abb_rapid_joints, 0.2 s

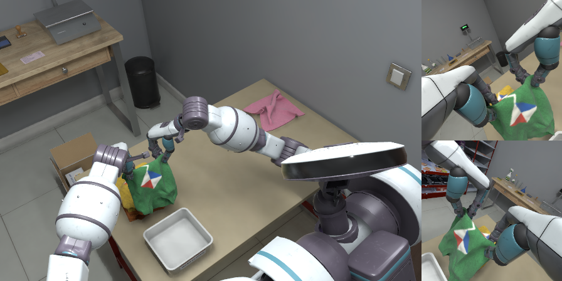R joints 86 13 -42 105 40 -96 37, 742 107 293, 1 15 -99, 91 40 7, 3, tips 25 44 153, 28 69 155, 5 64 154. L joints 122 62 -88 110 76 -57 38, 757 229 297, 4 -14 -99, -95 29 -8, 2, tips 16 -40 153, 33 -61 154, 6 -65 156. Torso joints 438. Base. Camera -140 536 1307, 57 -42 -70, -63 -77 -5
T_ROB_R: MoveAbsJ [85.8,12.7,-41.9,105.5,39.8,-96.1,37.1], vmax, fine, tool0;
T_ROB_R: g_MoveTo 2.6;
T_ROB_R: Set_thumb [24.8,43.5,153.2];
T_ROB_R: Set_index [27.6,68.8,155.0];
T_ROB_R: Set_middle [5.5,64.2,154.2];
T_ROB_L: MoveAbsJ [121.8,62.2,-87.7,110.5,75.9,-56.9,38.1], vmax, fine, tool0;
T_ROB_L: g_MoveTo 2.4;
T_ROB_L: Set_thumb [16.1,-39.9,153.0];
T_ROB_L: Set_index [32.9,-60.7,154.4];
T_ROB_L: Set_middle [6.3,-64.8,155.6];
Set_torso [438.2];
Set_base [0.0,0.0,0.0];

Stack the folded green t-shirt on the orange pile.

T_ROB_R: MoveAbsJ [86.0,13.1,-44.0,103.9,40.5,-93.9,37.9], vmax, fine, tool0;
T_ROB_R: g_MoveTo 0.0;
T_ROB_R: Set_thumb [24.6,70.2,142.2];
T_ROB_R: Set_index [28.6,48.7,146.7];
T_ROB_R: Set_middle [6.4,55.6,149.7];
T_ROB_L: MoveAbsJ [120.8,62.6,-88.2,109.4,76.2,-56.2,37.0], vmax, fine, tool0;
T_ROB_L: g_MoveTo 0.1;
T_ROB_L: Set_thumb [24.5,-68.9,142.9];
T_ROB_L: Set_index [28.3,-43.0,146.1];
T_ROB_L: Set_middle [6.6,-54.3,150.0];
